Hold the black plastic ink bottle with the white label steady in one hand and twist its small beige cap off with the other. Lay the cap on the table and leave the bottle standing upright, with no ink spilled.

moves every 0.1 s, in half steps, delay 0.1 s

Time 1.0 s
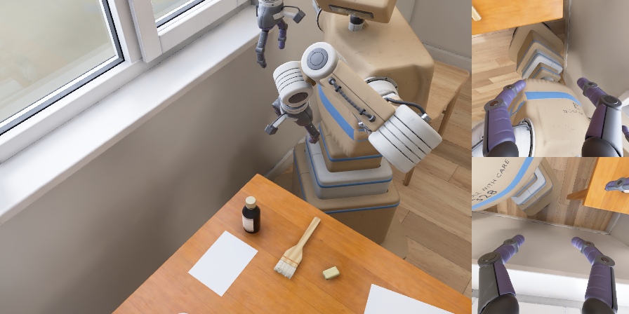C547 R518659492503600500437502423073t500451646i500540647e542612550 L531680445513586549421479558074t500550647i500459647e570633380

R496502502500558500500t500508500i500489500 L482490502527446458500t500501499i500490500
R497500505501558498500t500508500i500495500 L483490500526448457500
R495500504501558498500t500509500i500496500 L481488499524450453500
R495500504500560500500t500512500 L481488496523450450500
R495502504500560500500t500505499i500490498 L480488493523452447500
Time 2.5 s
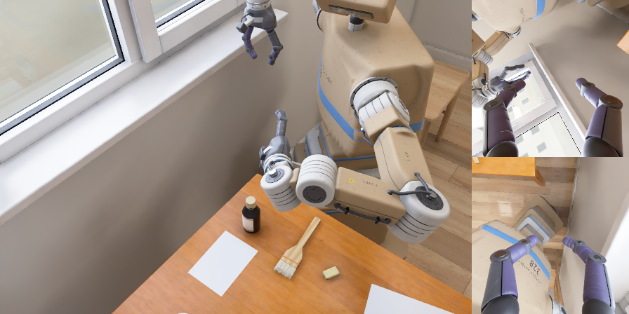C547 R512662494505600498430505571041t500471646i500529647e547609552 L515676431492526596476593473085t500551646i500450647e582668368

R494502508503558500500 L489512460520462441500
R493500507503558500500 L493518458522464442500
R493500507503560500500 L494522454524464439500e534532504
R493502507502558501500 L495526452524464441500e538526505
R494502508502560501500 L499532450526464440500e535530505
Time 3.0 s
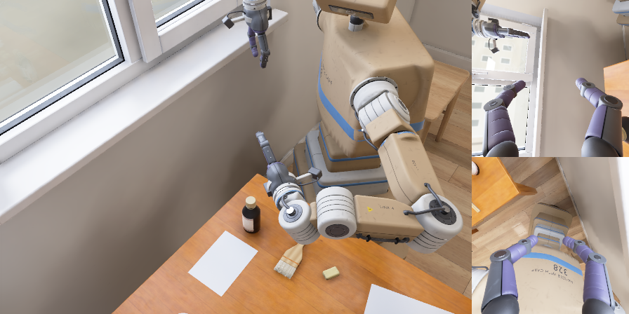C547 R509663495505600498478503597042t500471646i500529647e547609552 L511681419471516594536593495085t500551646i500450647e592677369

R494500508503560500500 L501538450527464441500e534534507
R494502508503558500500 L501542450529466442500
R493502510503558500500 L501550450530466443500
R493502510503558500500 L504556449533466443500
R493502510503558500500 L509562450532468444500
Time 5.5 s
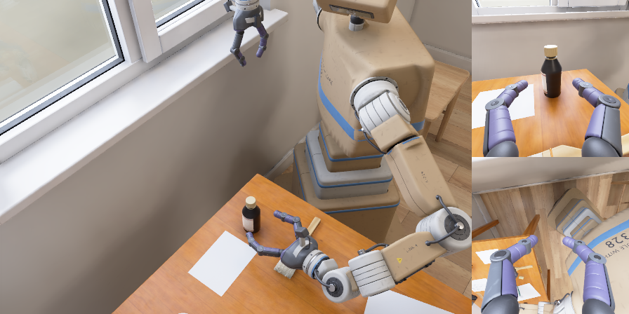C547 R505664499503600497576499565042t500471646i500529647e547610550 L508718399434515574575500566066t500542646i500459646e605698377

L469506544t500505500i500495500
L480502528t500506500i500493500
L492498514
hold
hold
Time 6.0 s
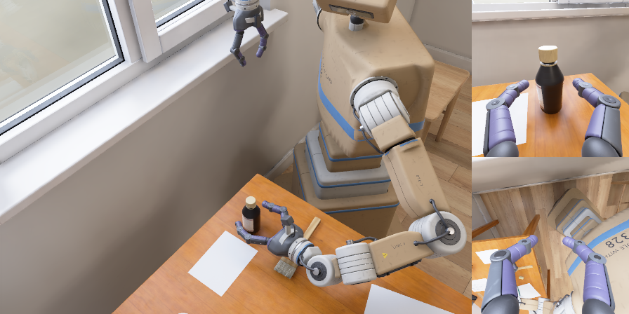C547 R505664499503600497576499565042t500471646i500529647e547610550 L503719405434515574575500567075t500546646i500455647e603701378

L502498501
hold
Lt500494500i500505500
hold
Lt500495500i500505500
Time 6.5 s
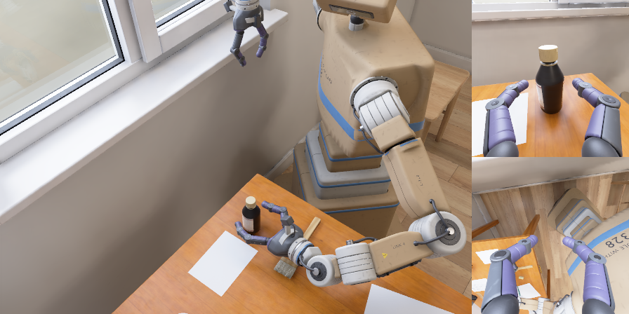C547 R505664499503600497576499565042t500471646i500529647e547610550 L503719405434515574575500567068t500542646i500457647e603701378

Lt500495500i500505500
Lt500495500i500505500
Lt500495500i500505500
Lt500495500i500505500
Lt500495500i500505500
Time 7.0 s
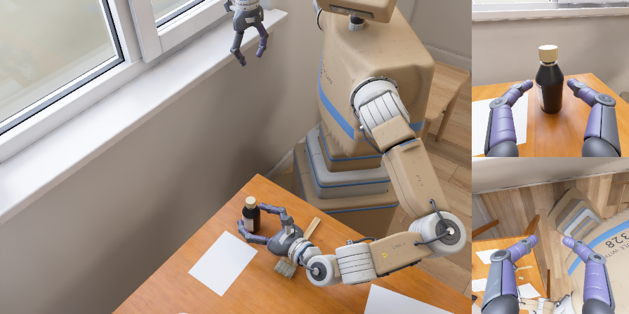C547 R505664499503600497576499565042t500471646i500529647e547610550 L503719405434515574575500567054t500535646i500464647e603701378

Lt500496500i500505500
Lt500496500i500505500
Lt500496500i500505500
Lt500496500i500505500
Lt500496500i500505500
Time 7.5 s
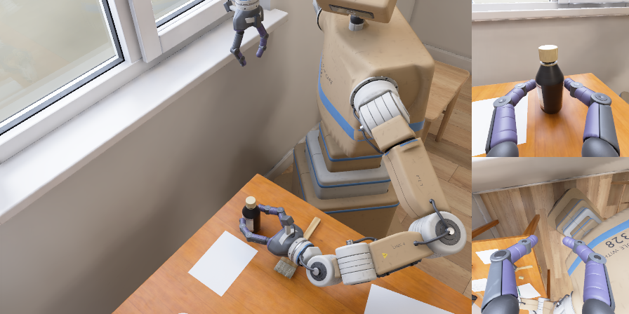C547 R505664499503600497576499565042t500471646i500529647e547610550 L503719405434515574575500567042t500529646i500470647e603701378

Lt500485496i500523493
Lt500469487i500544478
Lt500458477i500557461
Lt500459477
Lt500458477i500557461
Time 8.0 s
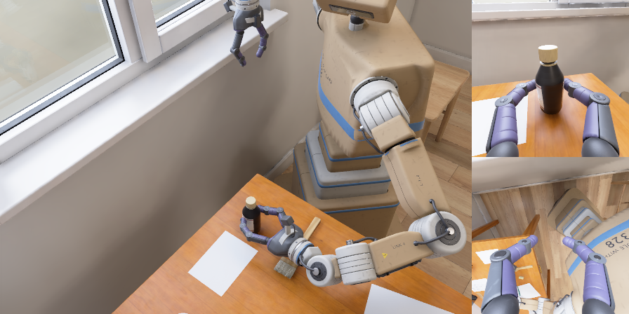C547 R505664499503600497576499565042t500471646i500529647e547610550 L503719405434515574575500567037t500526645i500473646e603701378

Lt500459477
hold
hold
R502500504500506500500 L501486506500502500500
R501504506500512500500 L501476513500506500500
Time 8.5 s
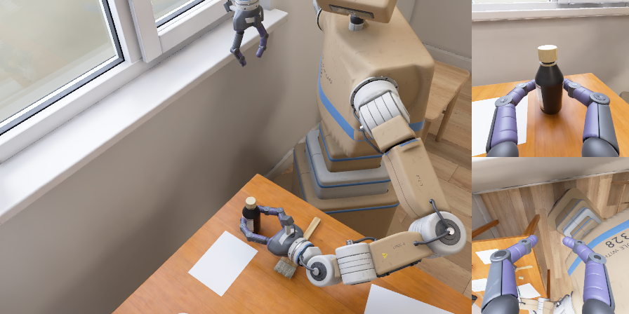C547 R505664499503600497577499564042t500471646i500529647e547610550 L503719405434515574575500566037t500526645i500472646e603701377

R498510506502522501500 L500466534500514500500
R497516508502532501500 L497460557500522500500
R499518509500536500500 L496464578500530500500
R496518509500538500500 L496470593499534502500
R496518509502538501500 L494476601499534502500e443468480
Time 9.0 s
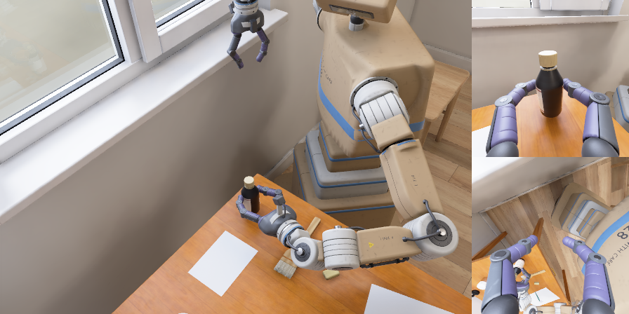C547 R503669500502600497592499540042t500471646i500529647e545610551 L502711422452516586587500549037t500526645i500472646e594697374

R499518509502536501500 L495480604500534500500e434468483
R499516509502536501500e485512490 L496484605500532500500e427486492
R497516508502536501500 L496488605500530500500e419516507
R497518508500536500500 L495492607500528500500e415538520
R497518508500536500500 L495492607500526500500
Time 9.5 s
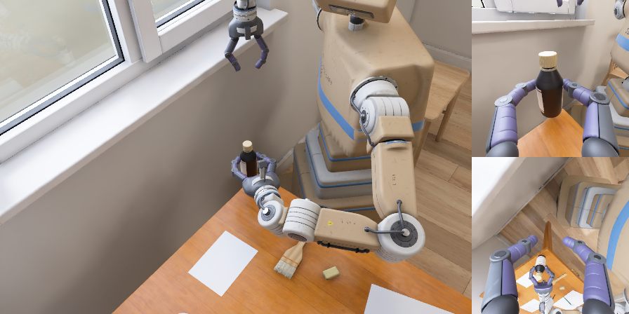C547 R502674502501600498600499507042t500471646i500529647e541612550 L501708450479516596598500522037t500526645i500472646e575697374

R497518510502536501500 L496494610500524500500
R499518509503536500500 L497496608499522502500
R499518509502538501500 L496498610499520502500
R497518508500536500500 L496498610500516500500
R496516509500536500500 L497500608500512500500
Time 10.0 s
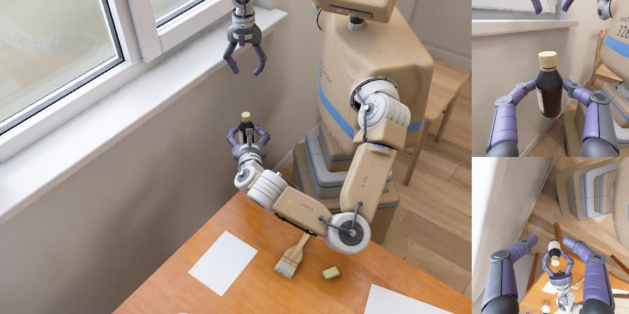C547 R500679504500600499596499473042t500471646i500529647e536614552 L500708479498516599600500502037t500526645i500472646e552707386

R499516509502536501500e489506502 L496500605500510500500
R500516507502532501500e490506503 L497502598500506500500
R500514507500528500500 L499500585500504500500
R499508504500520500500 L500500559
R499504504500512500500 L501500537
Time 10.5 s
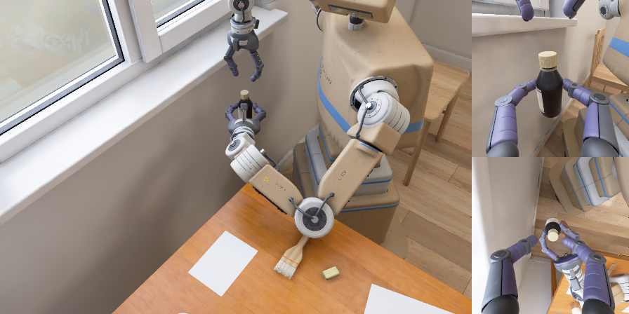C547 R499684505500600500585500447042t500471646i500529647e533616553 L499709501504516599600500496037t500526645i500472646e539713401

L502498518
hold
R503498502500500500500
hold
hold
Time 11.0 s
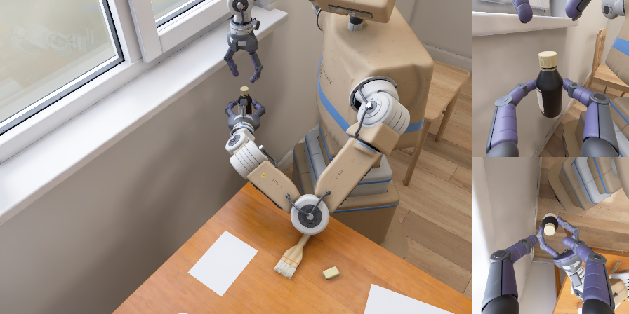C547 R499684505500600500584500445042t500471646i500529647e532616553 L499709503504516599600500496037t500526645i500472646e538713402

hold
R505498503 L502498501
R504496505 L502500501
R504496505
hold
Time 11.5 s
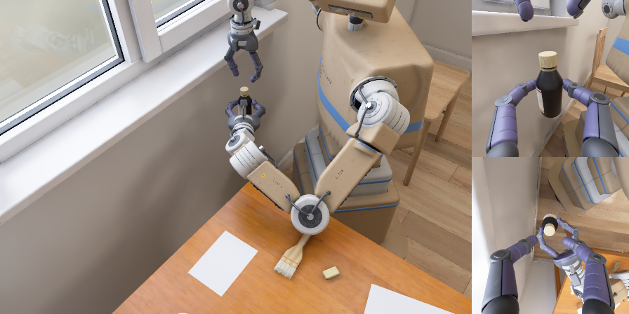C547 R499684505500600500584500446042t500471646i500529647e532616553 L499709503504516599600500496037t500526645i500472646e539713402

hold
hold
R503506502500520500500t500504499i500495499e497502500
R500512503500542500500t500512497i500483495
R500518503500562500500t500506499i500491498e488506504
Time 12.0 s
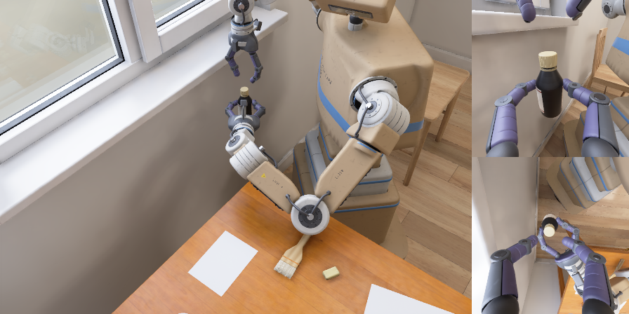C547 R499685505500600500575500434031t500476645i500523645e532616554 L499709503504516599600500496037t500526645i500472646e539713402

R500522503500572500500t500497501i500504501e484508506
R502522504500576500500e482510504
R500524503500580500500t500496501e478516504
R502524501499578502500e480516503
R502522501499576502500e485512504
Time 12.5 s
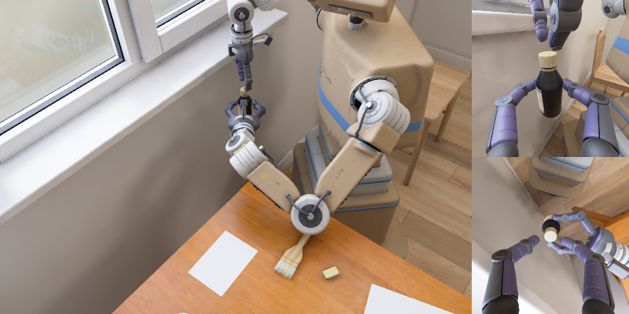C547 R499692505500600500515500401036t500473646i500526646e527618555 L499709503504516599600500496037t500526645i500472646e539713402

R502522504500576500500e483514503
R502520504500570500500e484512501
R503516502500554500500e490508500
R502508501500534500500e494506501
R502502501500516500500
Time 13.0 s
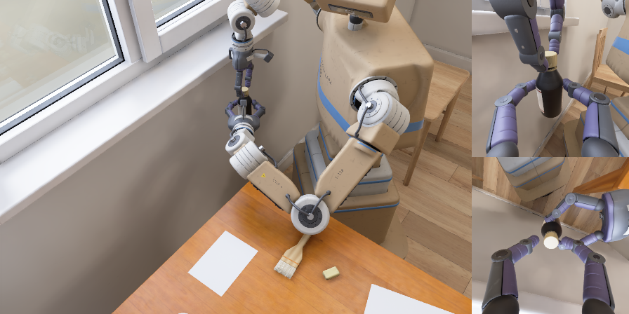C547 R499697505500600500461500408037t500473646i500526646e524620556 L499709503504516599600500496037t500526645i500472646e539713402

hold
hold
R502498504
Rt500505500i500496500
hold
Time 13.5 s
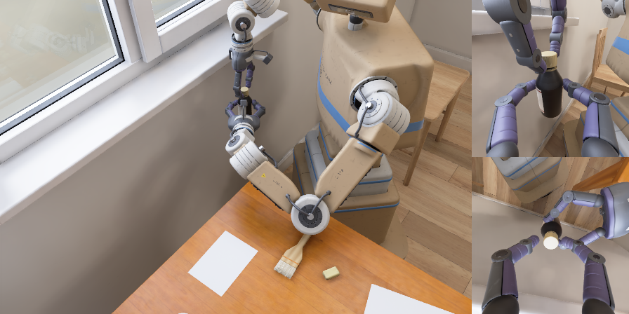C547 R499697505500600500459500409035t500474646i500526646e524621556 L499709503504516599600500496037t500526645i500472646e539713402

Rt500505500i500496500
Rt500505500i500496500
Rt500505500i500496500
Rt500505500i500496500
Rt500501500i500500501
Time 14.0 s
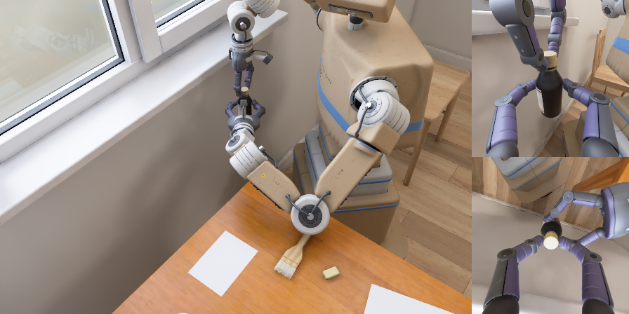C547 R499697505500600500460500409022t500482646i500521647e524621556 L499709503504516599600500496037t500526645i500472646e539713402

Rt500515493i500477490
Rt500530483i500457473
Rt500539473i500447457
Rt500538474i500448459
Ri500448459
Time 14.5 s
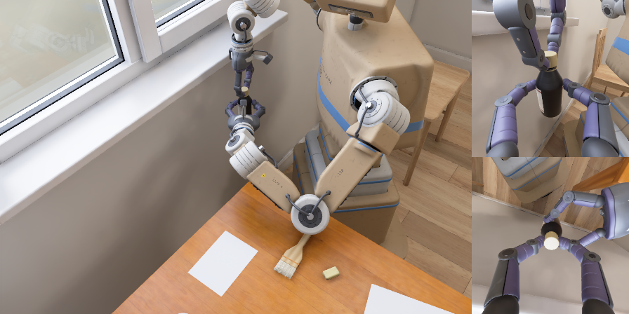C547 R499697505500600500460500408017t500485644i500519645e524621556 L499709503504515599600500496036t500525645i500472646e539713402

R503496502499502502500t500537475
hold
hold
hold
hold
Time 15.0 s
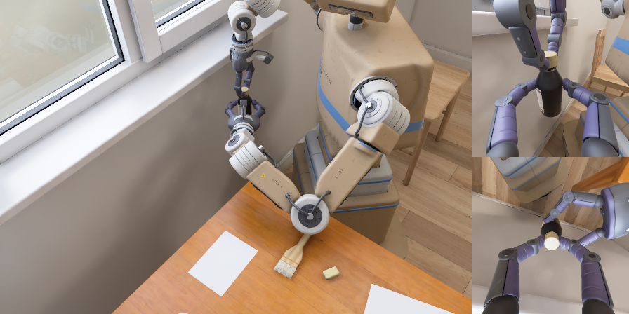C547 R499697505499600500459500409017t500485644i500519645e524621557 L499709503504515599600500496036t500525645i500472646e539713402

hold
Lt500460478i500557460
hold
hold
R500494503500488500500
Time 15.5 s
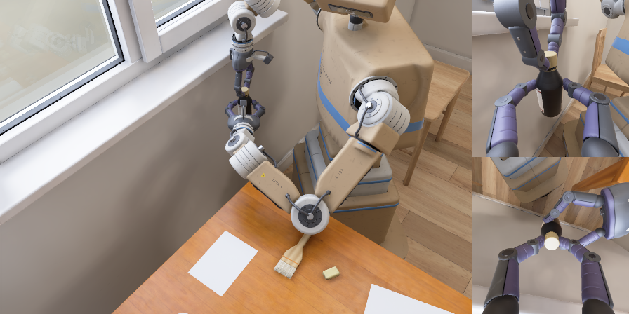C547 R499697505499600500459500409017t500485644i500519645e524621557 L499709503504515599600500496036t500525645i500472646e539713402

R500494503500474500500
R503496502500470500500
R503496502500472500500
R503494502500472500500
R503496502500474500500
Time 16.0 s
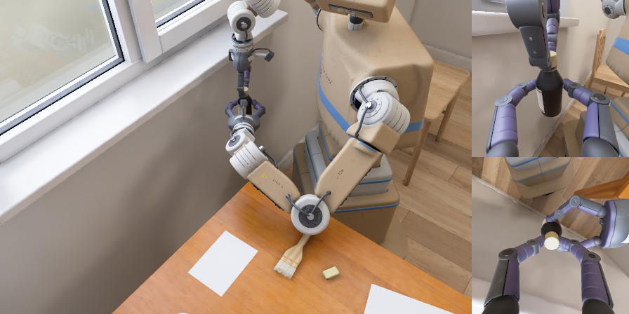C547 R499697505500600500483500402017t500485644i500518645e525620556 L499709503503515599600500497036t500526645i500473646e539713402

R503496502500478500500
R502496504500480500500
R502496504500478500500 Li500556462
R503494502500478500500
R503494502500478500500
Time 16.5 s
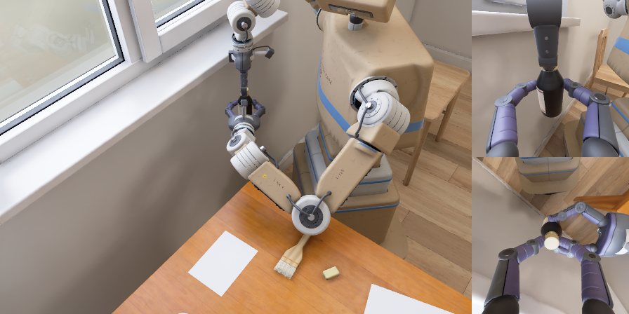C547 R499697505500600500501500400017t500485644i500519645e526619557 L499709503502515599600499498036t500527645i500474645e539714402

R502496501500480500500
R500496503500486500500
hold
hold
R503494502500488500500
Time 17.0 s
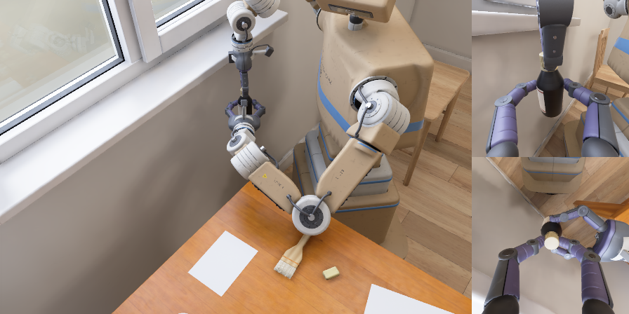C547 R499697505500600500509500400017t500485644i500518645e526619556 L499709503502515599600499498036t500527645i500474645e539714402

R503494502500478500500
R503496502500474500500 Lt500458477i500555464
R503496502500474500500
R502496504500472500500
R502496504500470500500
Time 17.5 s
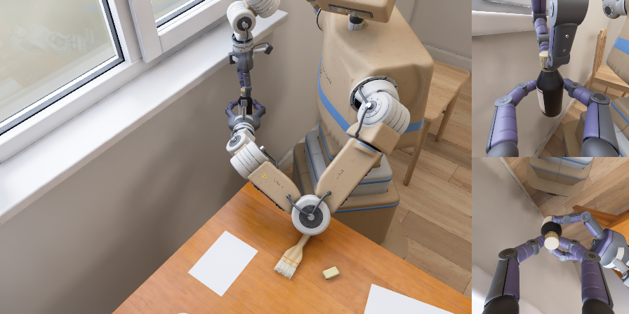C547 R499697505500600500530500405017t500485644i500518645e527618556 L499709503503515599600500497036t500527645i500473645e539713402

R503494502500466500500t500536476i500447458
R503494502500458500500e512492496
R503496502500448500500
R502496504500436500500
R502494501500420500500 L502498501
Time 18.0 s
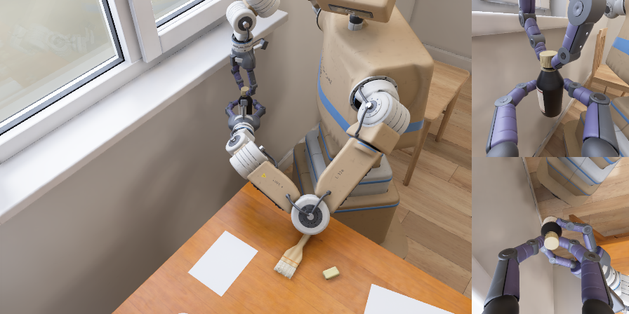C547 R499697505500600500568500427017t500485644i500518645e530616556 L499709503504515599600500496036t500527645i500473645e539713402

R502494501500406500500
R503494502499398502500e506498499
R503496502500396500500
R502496504500396500500e498502499
R503494502500396500500
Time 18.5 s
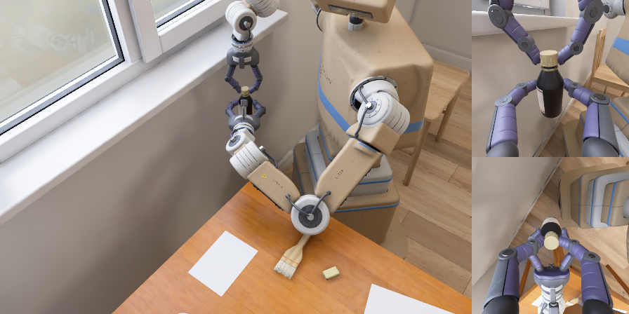C547 R499697505500600500600500510017t500485644i500518645e532615556 L499709503504515599600500496036t500527645i500473645e539713402

R503494502500396500500e496502499
R503494502500394500500
R502496504500396500500e498502499
R502496504500396500500e496504499
R502494504500396500500
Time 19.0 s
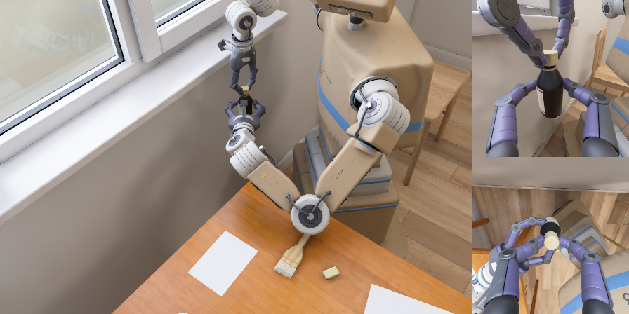C547 R499697505500600500548500588017t500485644i500518645e532614556 L499709503504515599600500496036t500526645i500473645e539713402

R503494502500398500500e500502497
R504496505500398500500e497504498
R502496504500398500500e495504497
R502494504502396501500e498502496
R502494504502394501500
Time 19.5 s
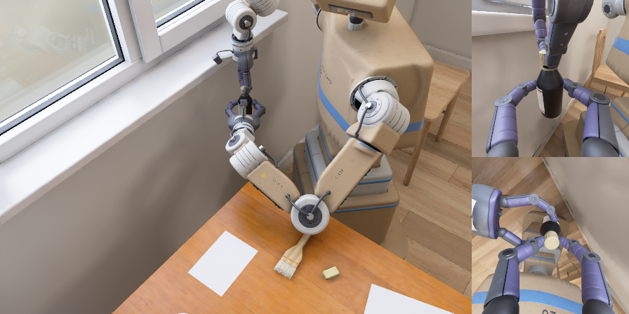C547 R499697505500600500456500590017t500485644i500518645e532614556 L499709503504515599600500496036t500526645i500473645e539713402

R502496504500396500500e501502496
R499496504500398500500e497506498
R499496504500396500500
R500494503500400503500
R500494503500420503500
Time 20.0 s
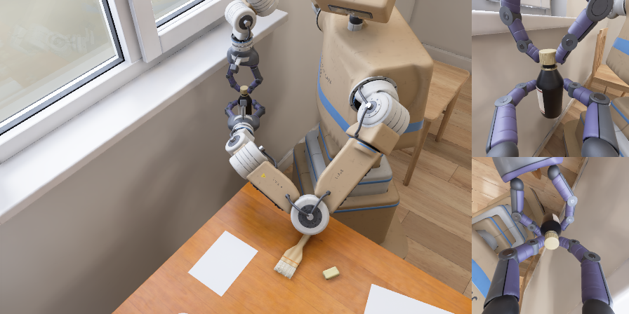C547 R499696505500600500401500516017t500485644i500518645e534613556 L499709503504516599600499496037t500526645i500473645e539713402

R500494503500446500500
R500492503500470500500
R500484503
R503474502
R502468501
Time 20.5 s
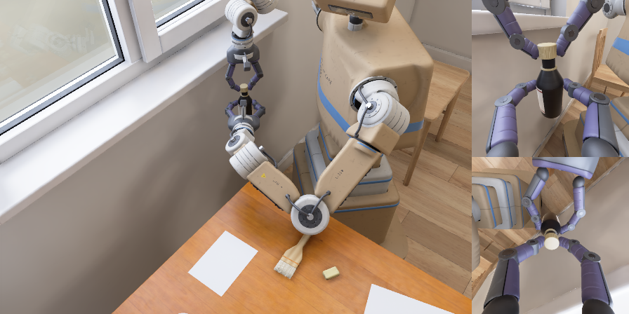C547 R499693505499600500401500489017t500485644i500518645e537612555 L499709503504516599600499496037t500526645i500473645e539713402

R502478501
hold
hold
R502498504
hold
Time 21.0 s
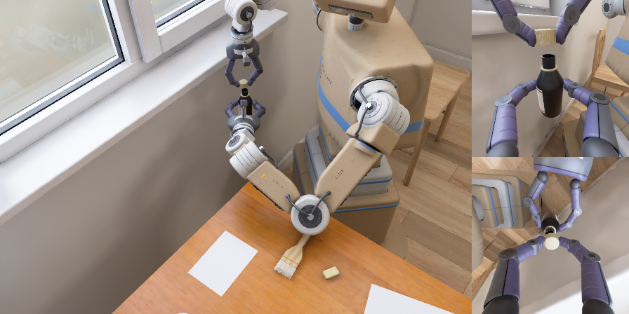C547 R499691505500600500401500490017t500485644i500518645e538611555 L499709503504516599600500496037t500526645i500473645e539713402

R503496502500504500500 L502496497
R502498501500512500500 L502494487
R502498501500520500500 L503494468
R502498501500528500500 L505492445500498500500
R503496502500534500500 L506490426500494500500
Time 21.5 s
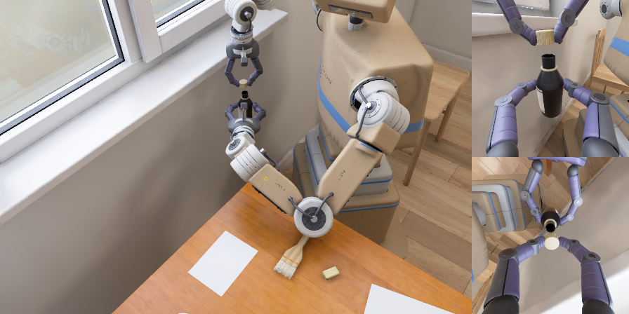C547 R499691505500600500400500504017t500485644i500518645e537612555 L499709496503516599600500497037t500526645i500473645e542712397

R503498502500536500500 L506488411500490503500
R502498504500536500500 L507488407499488502500
R502498504500536500500 L508490403500484500500
R503498502499536502500 L508492403501480498500
R502500501499536502500 L508494405500478500500e584462447
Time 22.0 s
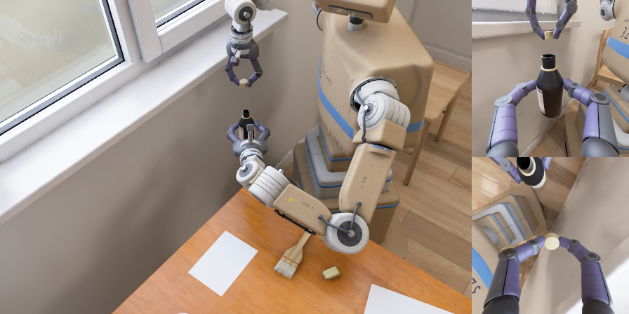C547 R499691505500600500407500537017t500485644i500518645e536612556 L501707470489516598599500511037t500526645i500473645e560706381

R500502503500536500500 L508494403500476500500
R502504504500534500500t500536477i500448457e481512496 L509496404502474501500
R503506502500536500500 L509498404502470501500
R503508502500536500500 L509498408500470500500e587474488
R500512503500534500500 L509500408500470500500e577510506
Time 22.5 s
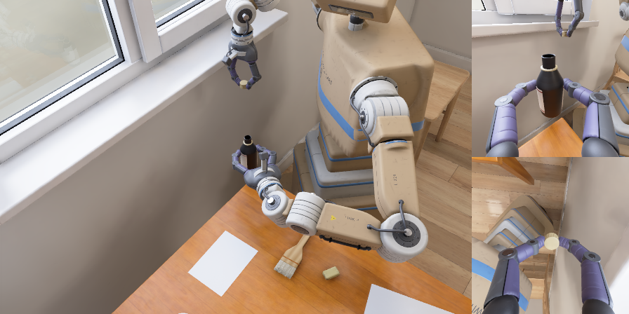C547 R499692505500600500424500565017t500485644i500518645e532614556 L502706444466516593594500535037t500526645i500473645e585694372

R500514503500534500500 L508504405500466500500e574528516
R502514501500536500500 L508508405500466500500e568528521
R503514502500536500500 L509510401500466500500e560524523
R503514502499534502500 L507514407500470500500e546516518
R503512502499536502500 L508520413500474500500t500458476e534508511
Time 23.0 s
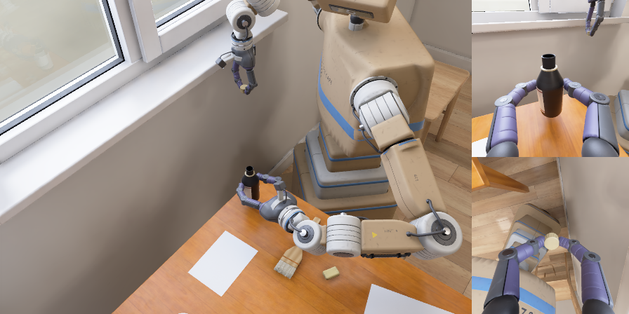C547 R499697505500600500449500586017t500485644i500518645e528617557 L503709418440516579580501561037t500526645i500473645e602700377

R502510504500536500500 L506526429500482500500
R500508503500536500500 L504528446
R500506503500532500500 L503528465
R503502502500526500500 L502520484
R503500502500516500500 L502510497
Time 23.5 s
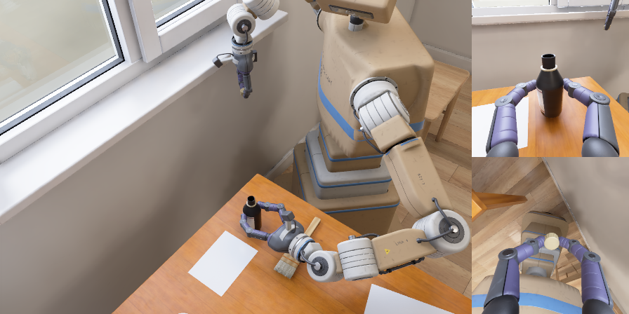C547 R499699505500600500478500597017t500485644i500518645e525620557 L503716405434515574575501566036t500526645i500473645e604699377

hold
R502498501500502500500 L502498501
hold
hold
R502498504
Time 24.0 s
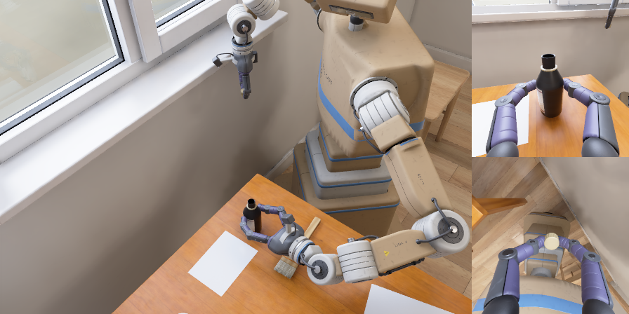C547 R499699505500600500481500598017t500485644i500518645e525620557 L503717405434515574575501567036t500526645i500473645e604699377

Lt500465483i500548474
Lt500486495i500521494
Lt500501500i500500501
Lt500503500i500498500
Lt500504500i500496499
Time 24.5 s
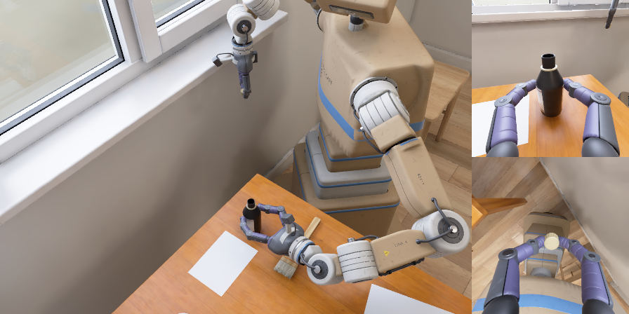C547 R499699505500600500481500598017t500485644i500518645e525620557 L503717405434516574575501567042t500529645i500470647e604699377

Lt500513500i500488499
Lt500513501i500487500
Lt500508501i500492501
hold
hold
